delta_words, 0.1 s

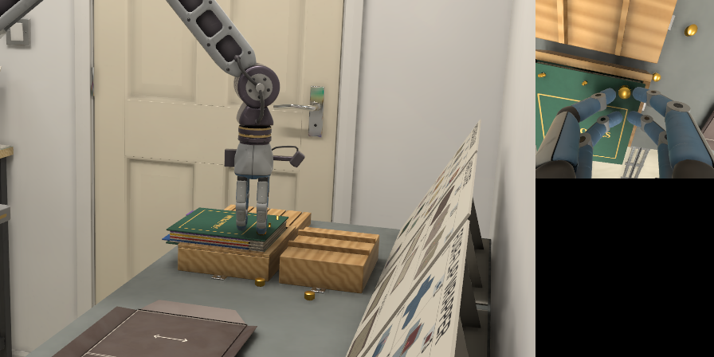R -14 388 1442, 0 100 0, -4 0 -100, 22, tips 18 -19 146, 18 19 147, -18 11 144, -18 -11 144. Camera 1304, 1 21 98, 100 -4 0

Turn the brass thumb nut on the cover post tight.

R right 2 up 1 near 9 ccw 30 open 1t500500500i500500500m500507502r500493502
